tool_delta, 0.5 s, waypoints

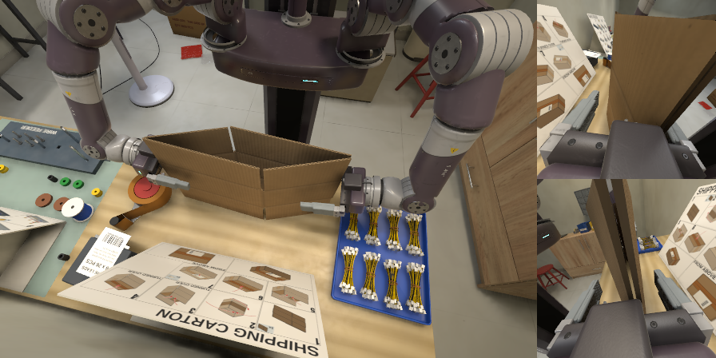R -196 515 319, 96 19 -19, -20 2 -98, 94. L 90 515 263, -96 21 20, 21 0 98, 94. Base. Camera 680, -1 88 48, 100 1 0

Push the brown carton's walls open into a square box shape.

R502506510500500500500 L501503506500500500500 B500500500
